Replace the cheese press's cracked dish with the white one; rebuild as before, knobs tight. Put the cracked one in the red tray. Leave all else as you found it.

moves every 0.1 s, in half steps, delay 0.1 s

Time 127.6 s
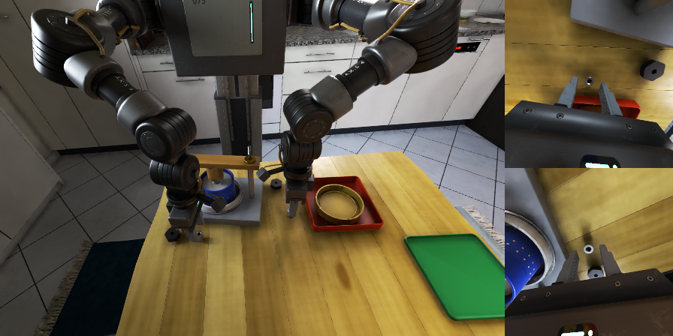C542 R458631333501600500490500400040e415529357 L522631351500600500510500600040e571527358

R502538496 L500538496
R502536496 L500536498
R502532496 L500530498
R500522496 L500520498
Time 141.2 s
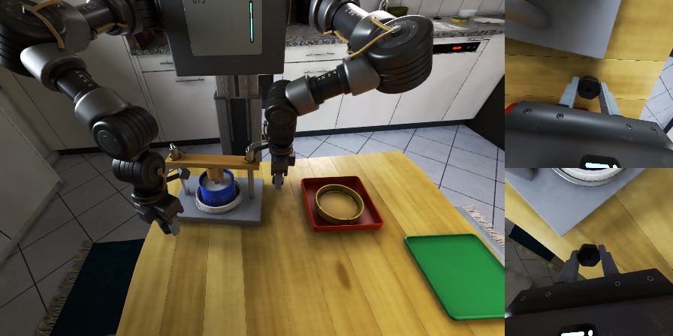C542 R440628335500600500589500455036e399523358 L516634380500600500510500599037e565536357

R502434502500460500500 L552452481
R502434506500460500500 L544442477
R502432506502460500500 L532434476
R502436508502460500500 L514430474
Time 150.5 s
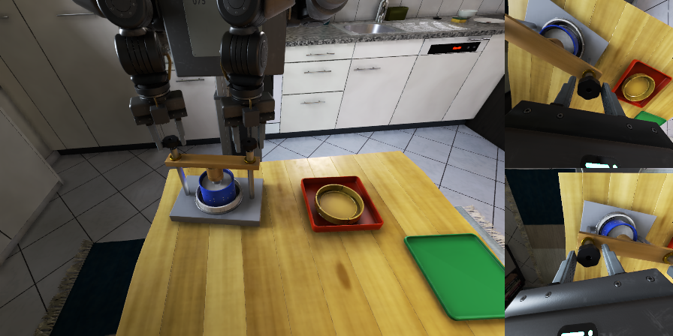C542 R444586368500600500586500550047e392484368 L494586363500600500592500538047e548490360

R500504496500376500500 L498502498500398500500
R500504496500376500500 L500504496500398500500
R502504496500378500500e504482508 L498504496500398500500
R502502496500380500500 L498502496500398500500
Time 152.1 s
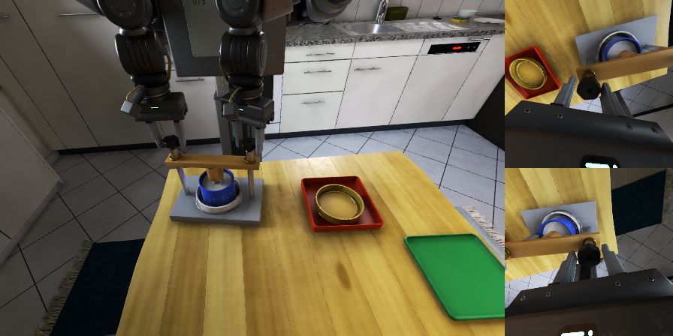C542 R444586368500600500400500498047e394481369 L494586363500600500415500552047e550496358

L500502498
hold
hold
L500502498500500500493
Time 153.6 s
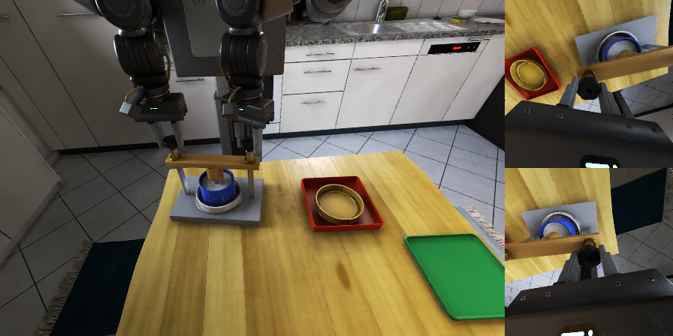C542 R444586368500600500401500516037e394482369 L494586363500600500426500567037e550496358

R502502498500622500500 L500502498500622500500
R502502498500622500500 L500502496500622500500
R504502498500624500500e500490504 L500502496500622500500e496474508
R504502498500622500500 L500502496500622500500
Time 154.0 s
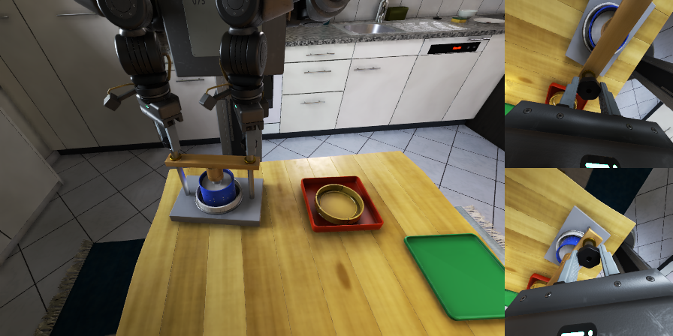C542 R444586368500600500446500584037e394483368 L494586363500600500499500600037e550494359

R504502498500622500500e500490504 L500502496500622500500
R504502496500622498500e500490506 L500502496500622500500
R504502496500624498500 L500502496500624500500
R504502496500624498500 L500502496500622500500e492472510
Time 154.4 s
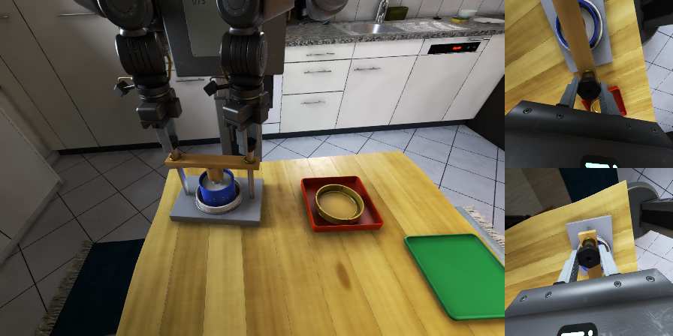C542 R444586368500600500515500599037e393483368 L494586363500600500565500576037e549492359

R504504496500622500500 L500502496500620500500
R504504496500622500500e500490504 L500502496500622500500
R504504496500622498500 L500502496500622500500
R504504496500624498500e500488506 L500502496500622500500
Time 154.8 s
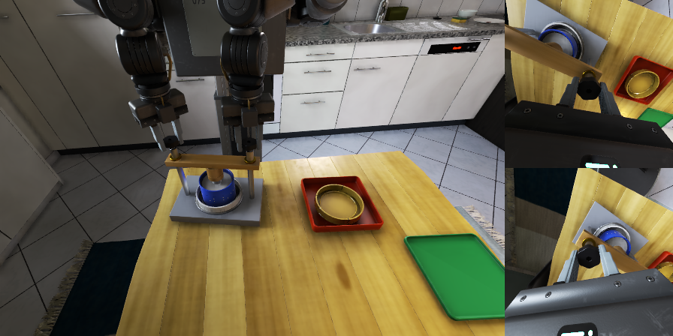C542 R444586368500600500583500555037e393484368 L494586363500600500600500503037e548490360

R502504494500622498500 L500502496500622500500
R502504494500624498500 L500502496500624500500e490470512
R502504494500624498500 L500502496500622500500
R502504494500622500500e496490504 L500502496500622500500
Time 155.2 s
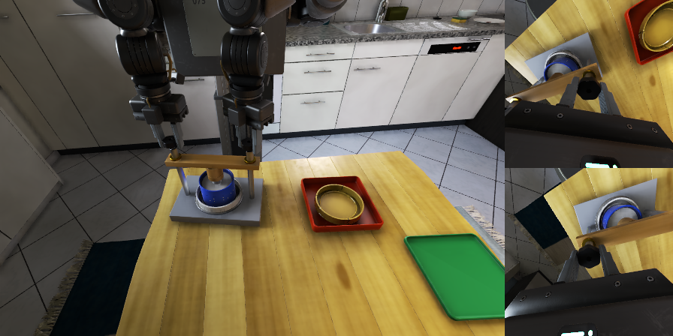C542 R444586368500600500597500476037e392485368 L494586363500600500570500428037e547488361

R502504494500622500500 L500502496500622500500
R502504496500622500500e500488506 L500502496500622500500
R500504496500626500500 L498502496500622500500e490472512
R500504496500624500500 L498504496500622500500
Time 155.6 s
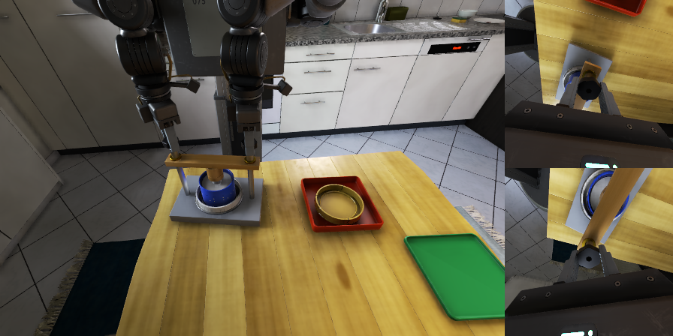C542 R444586368500600500538500408036e392486367 L494586363500600500485500401037e546485362

R500504496500624500500 L498504496500624500500
R500504496500624500500e500490504 L500504496500624500500e494472514
R500504496500622500500 L500504496500622500500
R500504496500624500500 L500504498500622500500
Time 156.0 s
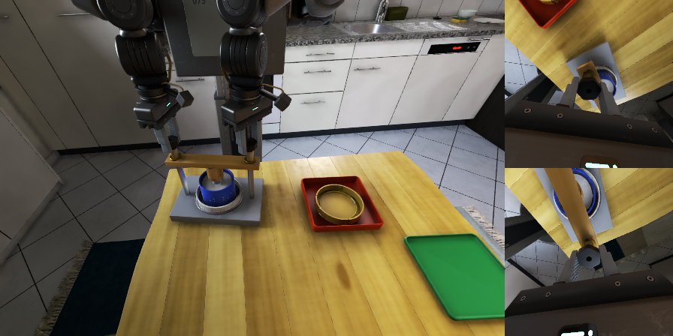C542 R444586368500600500457500410036e391487367 L494586363500600500417500445037e544482363

R500504496500616500511 L500504498500614500511
R500504498500576500500e504486506 L500504498500576500500
R502504498500534500500 L500502498500536500500
hold
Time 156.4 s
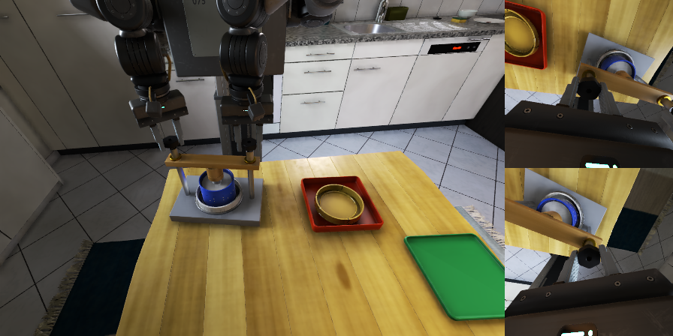C542 R444586368500600500412500452043e391488367 L494586363500600500400500503037e543481363

R502502496
hold
hold
hold
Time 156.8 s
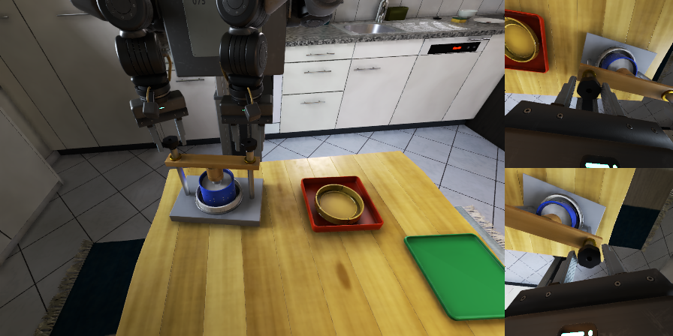C542 R444586368500600500411500454047e391487367 L494586363501600500400501507048e543481364

L498504496
hold
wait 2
R500502496500454500500 L500502496500454500500e504486506
R500502496500408500500 L500504496500408500500
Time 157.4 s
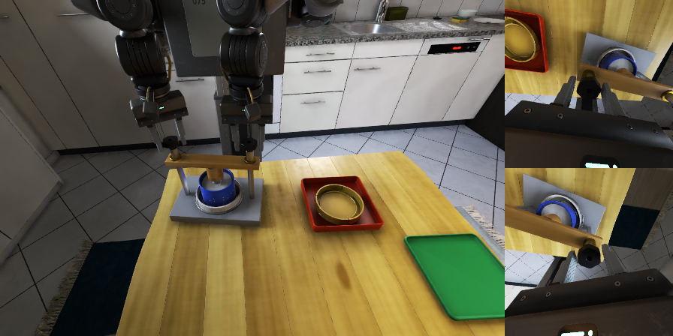C542 R444586368500600500412500453047e391487367 L494586363500600500400500505048e543481363

R500502496500380500500 L500504496500380502500e504494504
R502504498500378500500 L498504496500378502500
R502504498500378500500 L500502496500378500500
R502504498500376500500e506482506 L500502498502376500500
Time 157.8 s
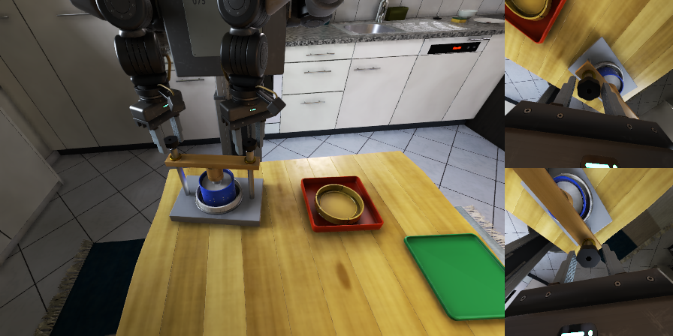C542 R444586368500600500471500404047e391487367 L494586363500600500425500433048e545483363

R500502496500376500500 L500502498502378500500
R500502496500376500500 L498502496500378500500
R502502496500378500500e508480508 L498504496500378500500e502496502
R502504496498378500500 L498504496500378500500
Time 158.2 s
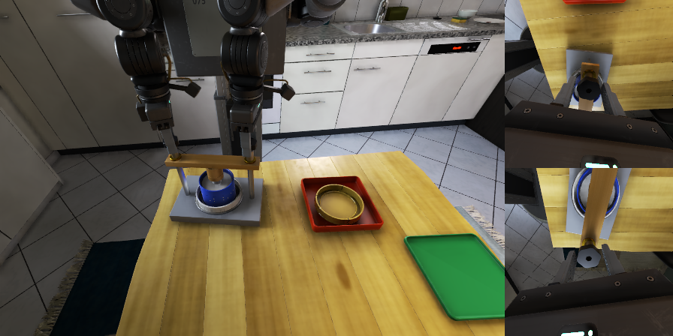C542 R444586368500600500552500414047e392486367 L494586363500600500499500400048e546486361

R500502496498378500500 L500504498500380500500
R500502498500378500500e504480508 L500502498500378500500
R500502496500378500500 L500502496500378500500
R502504496500378500500 L498504496500380500500e502494502
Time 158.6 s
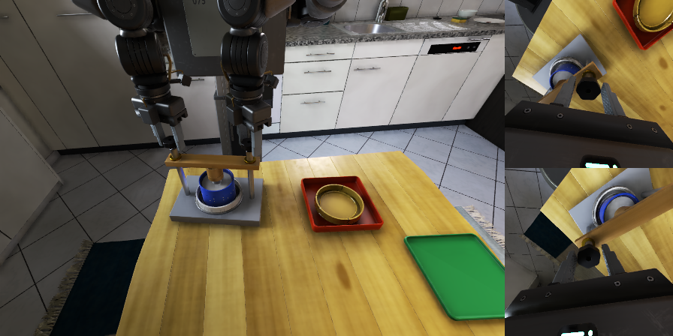C542 R444586368500600500598500480047e392485368 L494586363500600500573500432048e548488360

R502504496500378500500 L500504496500380500500
R500502496500376500500e508478510 L498502498500376500500
R500502496500378500500 L498502498502378500500
R500502498500378500500 L500504498502378500500
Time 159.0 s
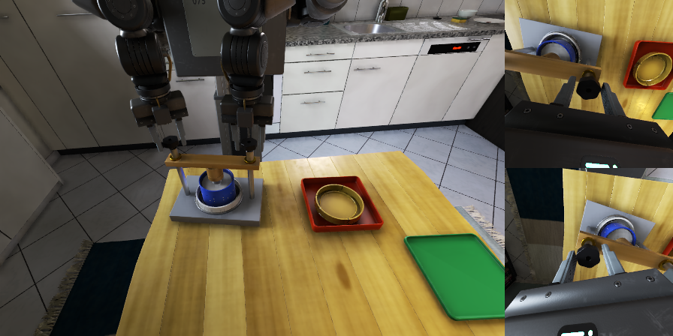C542 R444586368500600500581500559047e393484368 L494586363500600500600500507048e548490360

R502504498500376500500 L500504496500378500500e500496502
R500504496500378500500 L500504496500378498500
R500504496500378500500e508478508 L498502496500378500500
R500502496500378500500 L498502498500378500500
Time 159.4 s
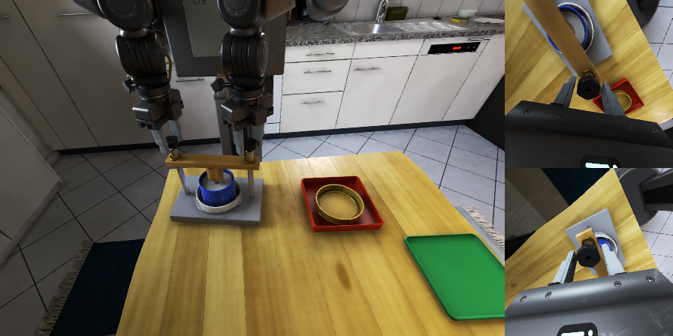C542 R444586368500600500511500599047e393483368 L494586363500600500563500578048e549492359

R502502496500376500500 L498502496500378500500
R502502496500376500500 L500504496502378500500e502498502
R500502496500376500500 L500504496502376500500
R500502498500380500500e508478510 L498504498500380500500
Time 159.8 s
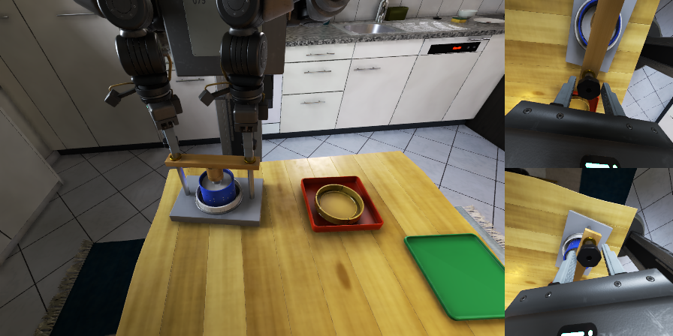C542 R444586368500600500434500575047e393483369 L494586363500600500484500599048e550495358

R500502498500378500500 L498502498500380500500
R502504498500384500500 L500502496500386500500
R502504496500424500500 L500504496500422500500
R502504496500468500500
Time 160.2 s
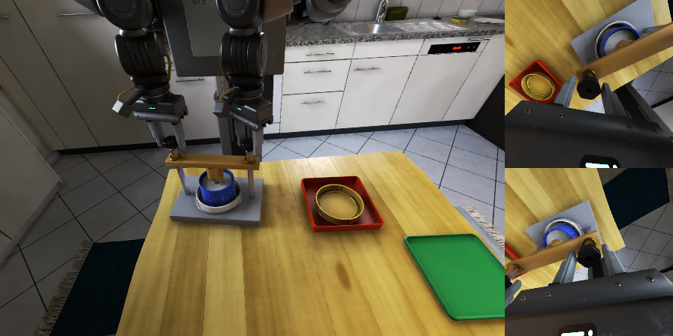C542 R444586368500600500400500505047e394482369 L494586363500600500419500559048e550497358

R500502496
R500502498500500500484 L498502498500500500484
hold
hold
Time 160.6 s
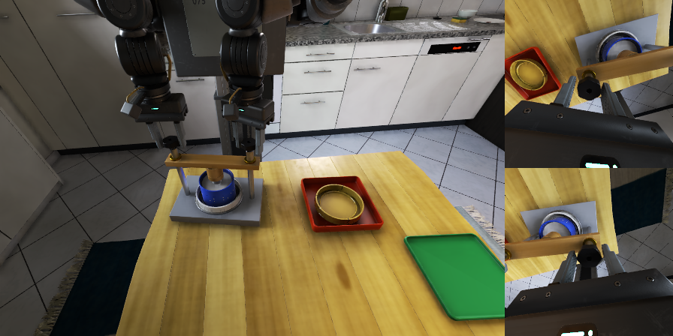C542 R444586368500600500400500499047e394482369 L494586363500600500415500553045e550497358

hold
hold
hold
R502504496500500500493 L500504496502500500494
R502504496500500500504
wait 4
R502504496502546500500e506484508 L500504496500546500500e498478506
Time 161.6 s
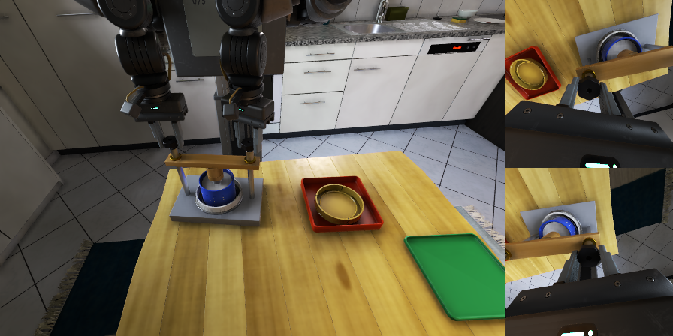C542 R444586368500600500400500499036e394482369 L494586363500600500415500553036e550497358

R502504496502592500500 L500504496502592500500
R502504496500620500500 L500504496502622500500
R502504496500622500500 L500504496500620500500e496474508
R502504496500624500500 L500504496502622500500
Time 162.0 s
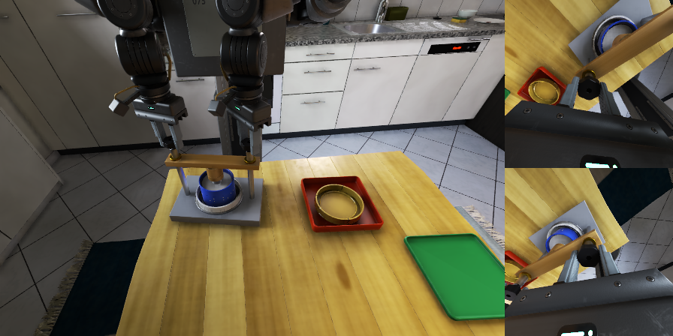C542 R444586368500600500416500555036e394482369 L494586363500600500460500591036e550495358

R502504496500622500500e502490504 L500504496502620500500
R502504496502624500500 L500504496500624500500
R502504496500622500500e502486506 L500504496500622500500
R502504496500622500500 L500504496500622500500e492474510
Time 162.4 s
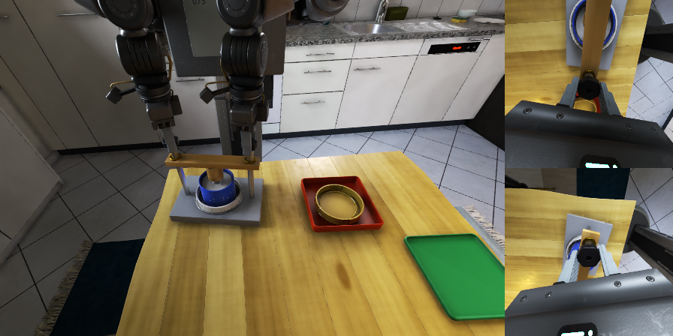C542 R444586368500600500474500597036e394483368 L494586363500600500530500595036e549493359

R502504496500624500500 L500504496500624500500
R502504496500622498500 L500504496500622500500
R502504496500622498500e498488506 L500504496500622500500
R502504496500624500500 L500504498500622500500
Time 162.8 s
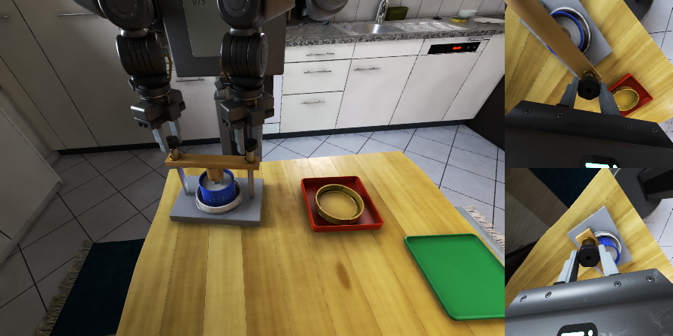C542 R444586368500600500554500584036e393484368 L494586363500600500590500543036e549491359

R502504498500624500500 L500504498500622500500e492472510
R502504498500624500500 L500504498500624500500
R502504498500624498500 L500504498500624500500
R502504498500624498500e498492504 L500504496500622500500e490474510
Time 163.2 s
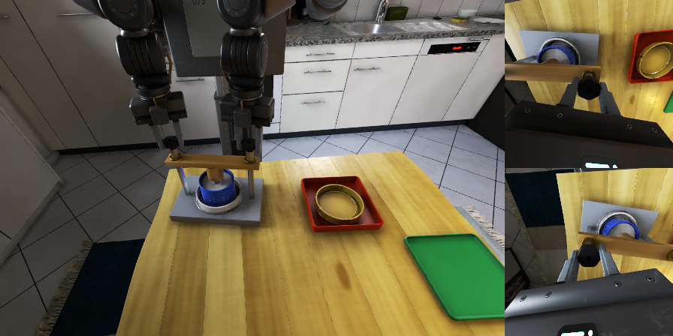C542 R444586368500600500599500517036e393484368 L494586363500600500593500463036e548489360

R502504498500624498500 L500504496500622500500
R502504498500622498500 L500504496500622500500
R502504498500620498500e498492506 L500504496500622500500
R502504498500622498500 L500504496500622500500
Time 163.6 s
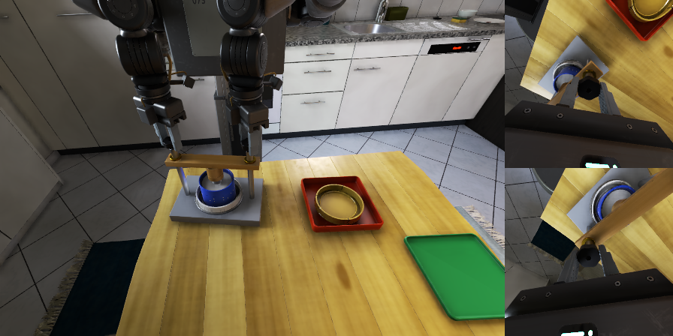C542 R444586368500600500579500439036e392486367 L494587363500600500536500407036e546487361

R502504496500622498500 L500504496500620500500e492472512
R504504496500622498500 L500504496500620500500
R504504496500624500500e502492502 L500504496500624500500
R504504496500622500500 L500504496500622500500
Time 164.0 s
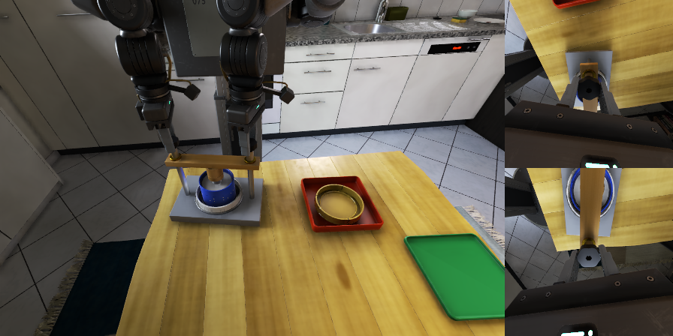C542 R444587368500600500508500400036e391487367 L494587363500600500455500411036e545484362

R502504496500622500500e500490504 L500504496500622500500
R502504496500624498500 L500504496500622500500
R502504496500616500511e502488506 L500504496500616500511e492472514
R502504496500576500500 L500504496500576500500
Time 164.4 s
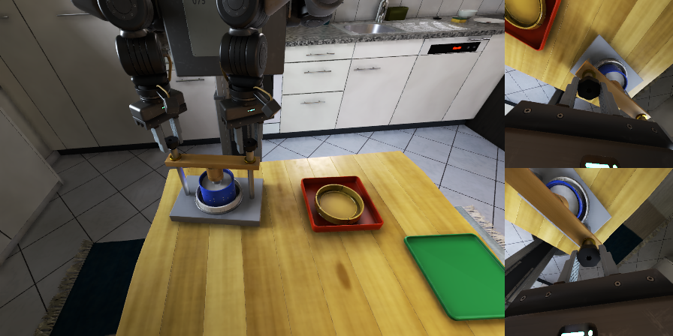C542 R444587368500600500432500427036e391488367 L494587363500600500404500472036e544482363

R502504496500532500500 L500504496500532500500
hold
hold
hold
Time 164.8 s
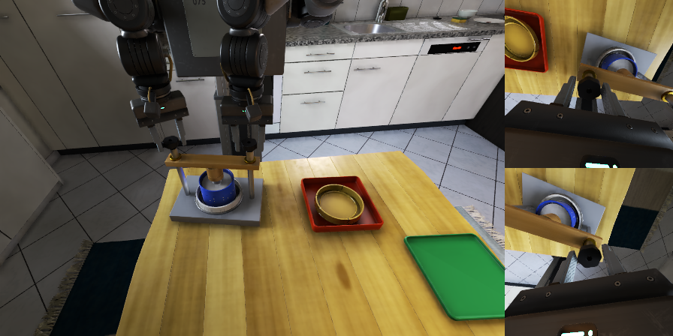C542 R444587368500600500411500454047e391488367 L494587363500600500400500506047e543481364

R502502496500454500500 L498502498500454500500
R502504496500408500500 L500502498500408500500
R502504496500380500500e504480506 L500504496500380502500e508496502
R500504496502380500500 L500504494500380502500
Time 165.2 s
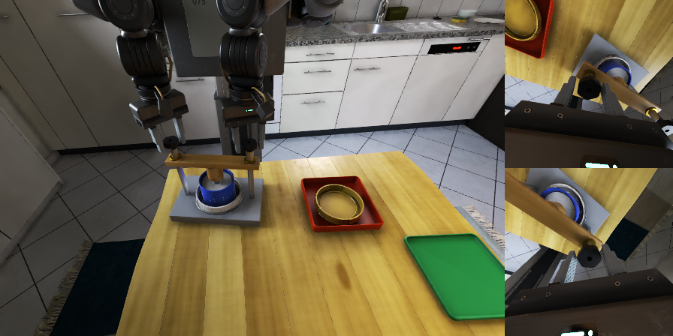C542 R444587368500600500435500424047e391488367 L494587363500600500405500468047e544482363

R500502496500376500500 L498504496500378500500
R500502498500378500500e504482508 L498502498500380500500
R500502498500378500500 L498502498500380500500
R500502498500378502500 L500502496500378500500e506496502
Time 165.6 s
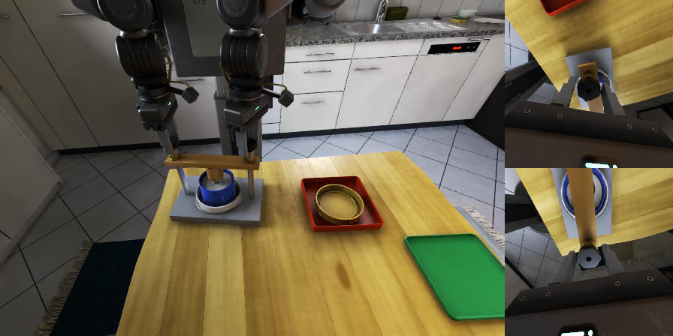C542 R444587368500600500522500403047e391486367 L494587363500600500468500405047e545485362

R502504496500376500500 L500504496502376500500
R502504496500376500500e508478508 L500504496500376500500
R500504496500376500500 L498504498500378500500
R500502496500378500500 L500502496500378500500e504496502
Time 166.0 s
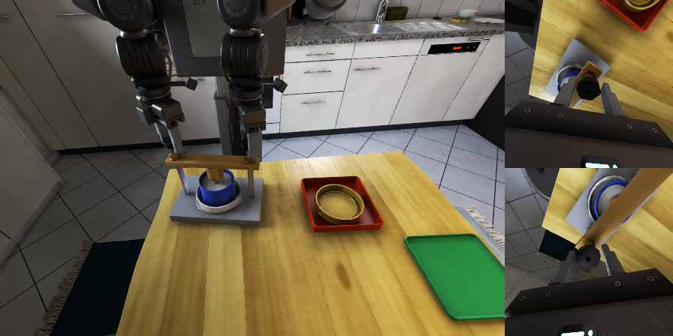C542 R444587368500600500582500443047e392486367 L494587363500600500540500408047e546487361

R500502496500378500500 L498502498500378500500
R502502496500378500500 L500504496500378500500
R502504496500378500500e506480508 L500504496500380500500e502496502
R500504496500376500500 L500502496500378500500
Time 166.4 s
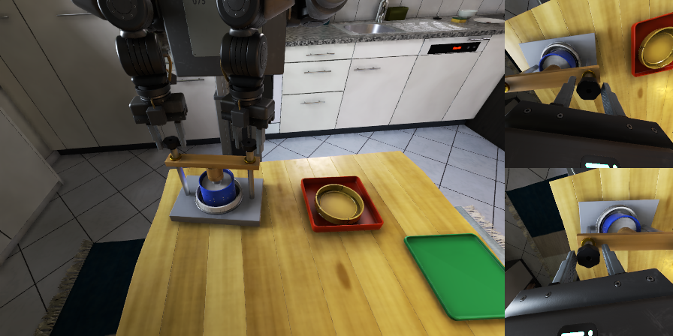C542 R444587368500600500595500531047e392485368 L494587363500600500597500476047e548490360

R500502496500376500500 L498502498500378500500
R500502498500376500500e506480508 L498504498500376500500
R500502498500378500500 L498504496500378500500
R500504496500376500500 L500504496500378500500e502496502
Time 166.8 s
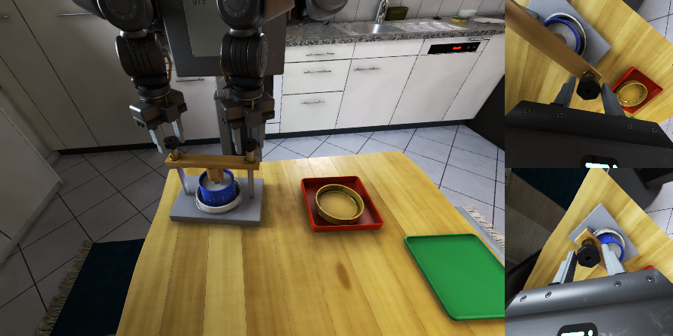C542 R444587368500600500541500591047e393484368 L494587363500600500583500556047e549492359

R502504496500378500500 L500504496500378500500
R502504496500376500500 L498502498502378500500
R502502498500376500500e508478508 L498502498502378500500e502496500
R500502498500378500500 L500504496500378500500
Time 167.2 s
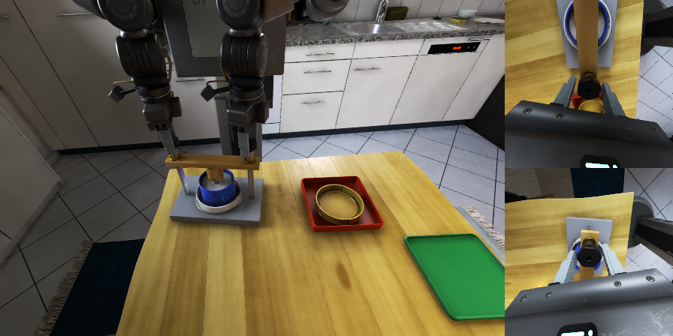C542 R444587368500600500460500592047e393483368 L494587363500600500516500599047e549494359

R500502496500378500500 L500504496500376500500
R500504496500376500500e506482508 L500504496500378500500
R502504496500378500500 L498502496500380500500
R502502496500386500500 L498502496500386500500e500494502
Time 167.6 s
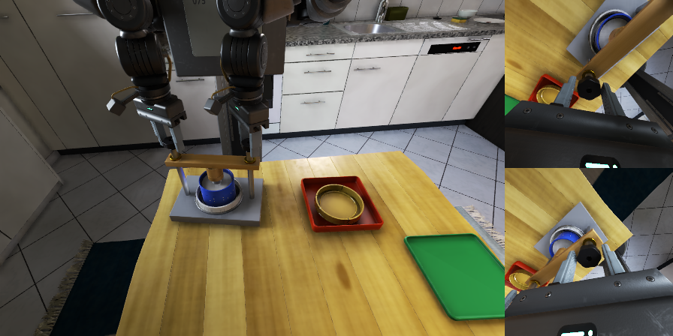C542 R444587368500600500405500532047e394482369 L494587363500600500439500579047e550497358

R500502496500424500500 L498502498500422500500
R500502496500466500500
hold
R500504498500500502484 L500504496502500500484
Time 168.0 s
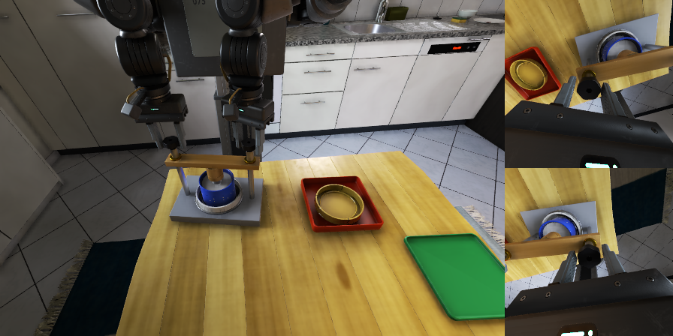C542 R444587368501600500400501498047e394482369 L494587363500600500415500553047e550497358

L500504496
hold
R502502496
hold
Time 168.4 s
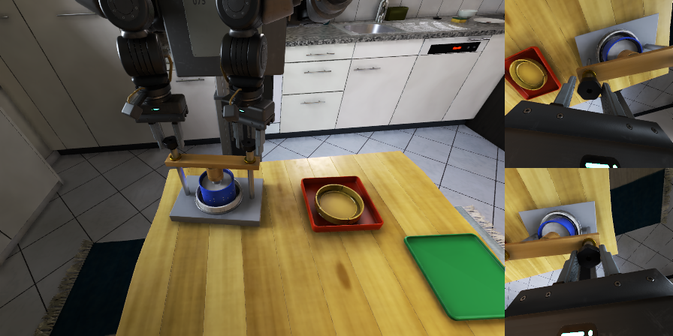C542 R444587368499600500400499499037e395482369 L494587363500600500415500553037e550497358

hold
R502502496500500498493
L500502496500500500494
hold
R502502496500500498504
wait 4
R502502496500546498500 L500502496500546500500
R502502496500592498500e498488506 L500502496500592500500
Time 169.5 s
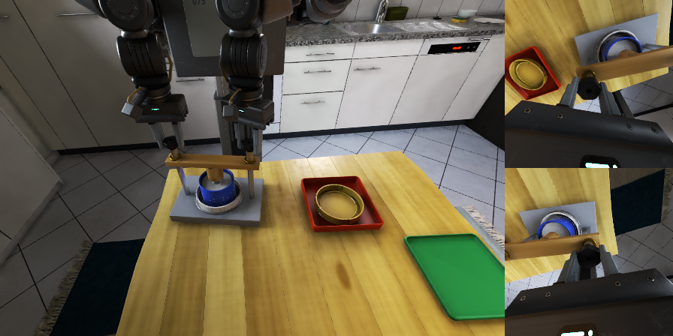C542 R444587368500600500400500500037e395482369 L494587363500600500416500554036e550497358

R502502496500622498500 L500502496500620500500
R502502496500622498500 L500502496500622500500e496472508
R502502496500624498500 L500502496500624500500
R502502496500622498500e498486508 L500504496500622502500
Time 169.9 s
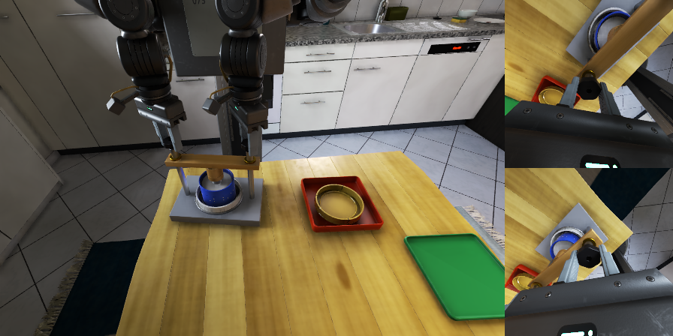C542 R444587368500600500429500571037e394483368 L494587363500600500479500598036e549495358

R502502496500622498500 L500504496500622502500
R502502496500622500500 L500504496500620500500e494472508
R502502496500624500500 L500504496500622500500
R502502496500624500500 L500504496500622500500
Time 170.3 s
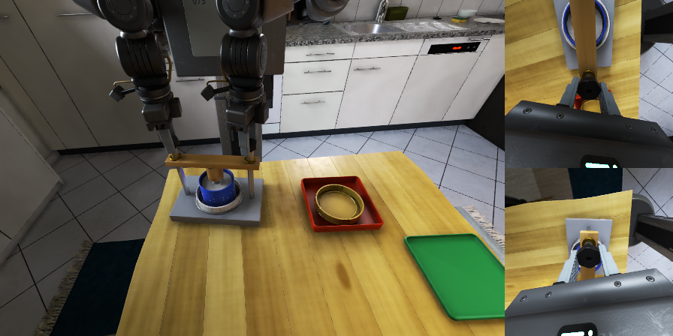C542 R444587368500600500494500600037e394483368 L494587363500600500548500587036e549493359

R502502496500624500500e500490506 L500504496500624500500e494474510
R502502496500624500500 L500504496500624500500
R502502496500622500500 L500504496500620500500
R502502496500622500500e500490504 L500504496500620500500
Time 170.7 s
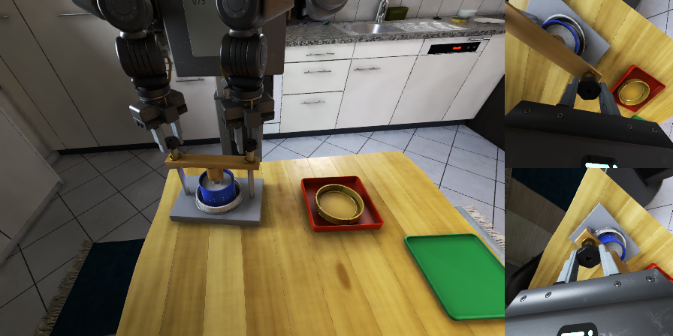C542 R444587368500600500577500564037e393485368 L494587363500600500599500513036e548490360

R502502496500622500500 L500504496500622500500
R502502496500622500500 L500504496500622500500e494472510
R502502496500622500500 L500504496500622500500
R502502496500622500500e502486506 L500504496500622500500
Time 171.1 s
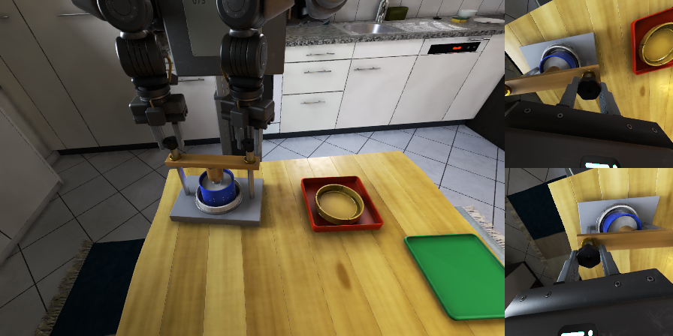C542 R444587368500600500599500486037e392486367 L494587363500600500577500436036e547488361

R502502496500622500500 L500504496500620500500
R502502496500622500500 L500504496500620500500e492472512
R502502496500624500500 L500504496500622500500
R502502496500622500500e502488504 L500504496500622500500
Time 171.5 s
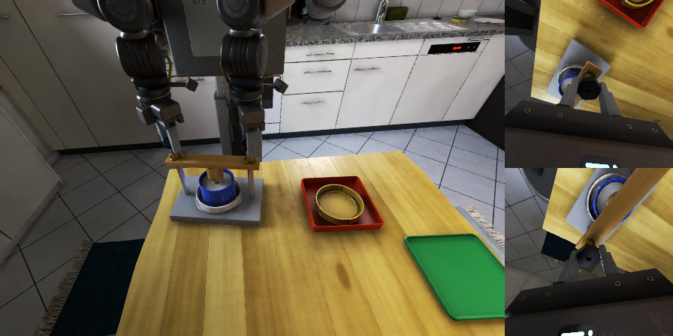C542 R444587368500600500556500417037e392487367 L494587363500600500505500400036e546486362

R502502496500622500500 L500504496500622500500
R502502496500622500500 L500504496500622500500
R502502496500622500500e500490506 L500504496500620500500e490472514
R502502496500624500500 L500504496500622500500
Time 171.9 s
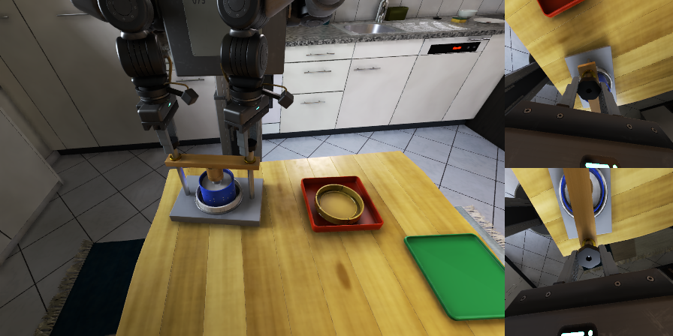C542 R444587368500600500488500401037e391487367 L494587363500600500438500421036e545484362

R502502496500622500500 L500504496500622500500
R502502496500616500510e500488504 L500504496500616500511
R502502496500576500500 L500504496500576500500
hold
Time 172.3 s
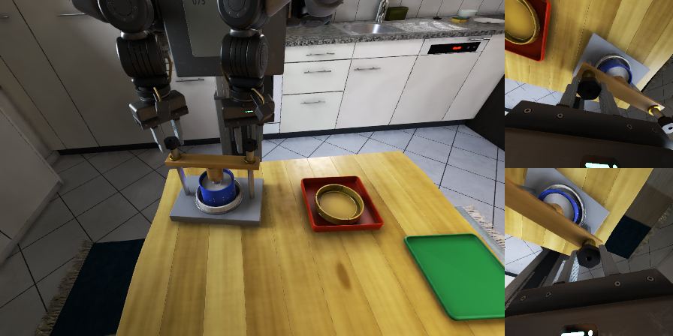C542 R444587368500600500415500448038e391488367 L494587363500600500400500499043e543482363

R502502496500506500500
L498502498500500500500
R500504498
R500504498
